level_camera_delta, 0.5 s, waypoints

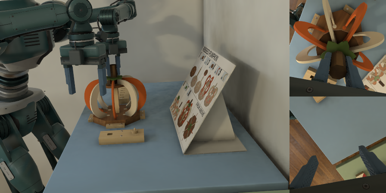R -168 225 829, 0 100 0, 95 0 -31, 82. L -137 266 1219, 0 100 0, 95 0 32, 26. Base. Camera 455, -2 29 96, 100 6 0

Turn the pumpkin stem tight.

R500500500500500500500 L499501500500519500474 B500500500
